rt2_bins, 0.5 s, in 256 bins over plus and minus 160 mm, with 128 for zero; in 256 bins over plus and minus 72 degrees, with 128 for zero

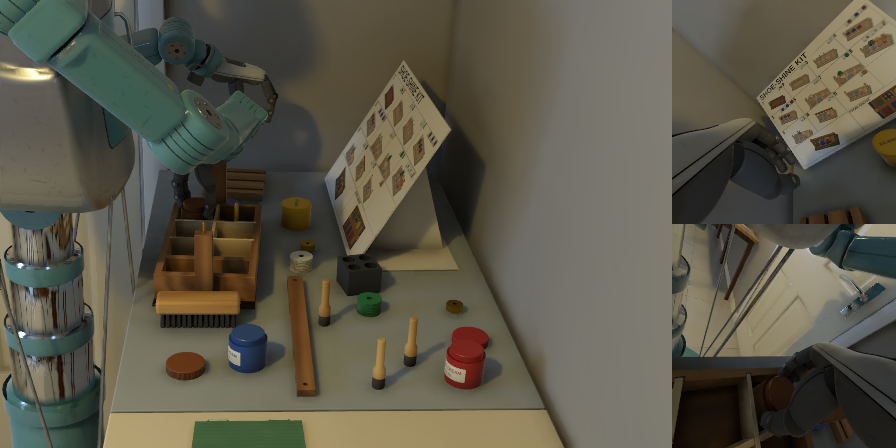R 241 172 63, 0 1 -100, -65 76 0, 49, tips 15 15 124, 24 80 125, 6 80 125. L 352 367 169, 28 9 -96, -91 -28 -30, 12, tips 15 -33 125, 24 -61 126, 6 -60 125. Base. Camera 325 -1510 800, 9 91 -41, 100 -8 5

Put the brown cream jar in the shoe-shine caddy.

0 128 128 128 128 128 128 114 127 111 131 129 137 129 128 137 130 128 128 128 128 128 128 222 128 128 128 128 128 128 128 128 128 128 128 128
